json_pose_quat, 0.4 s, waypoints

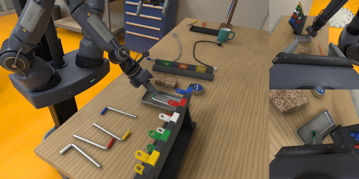R 525 133 892, 57 36 -74, 82 -27 51, 10. L 355 300 1158, 33 -74 -58, -94 -30 -15, 110. Camera 850 -385 1378, -51 60 -62, 75 66 2
{"right": {"position": [0.525, 0.133, 0.892], "rotation": [0.051, 0.710, 0.603, 0.360], "gripper": 0.010}, "left": {"position": [0.355, 0.300, 1.158], "rotation": [0.212, 0.696, -0.553, 0.406], "gripper": 0.110}}

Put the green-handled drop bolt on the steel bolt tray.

{"right": {"position": [0.525, 0.133, 0.882], "rotation": [0.049, 0.713, 0.600, 0.359], "gripper": 0.000}, "left": {"position": [0.355, 0.299, 1.158], "rotation": [0.212, 0.696, -0.554, 0.406]}}
